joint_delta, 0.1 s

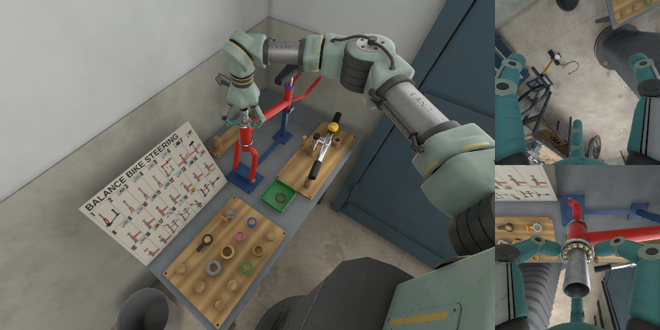R joints 90 47 -96 66 -119 101 -69, 588 -404 317, 0 0 -100, -56 -83 0, 48, tips 0 -32 133, 28 16 133, -28 16 133. L joints 135 58 -106 102 -114 138 -98, 408 349 594, 0 0 -100, 0 -100 0, 142, tips 0 82 147, 71 -41 147, -71 -41 147. Torso joints 481. Base. Camera 246 47 897, 34 -45 -82, -82 -57 -3

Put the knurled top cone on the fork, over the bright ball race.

R522501494503500521492501t500500500i500500500m499500500 B500500500
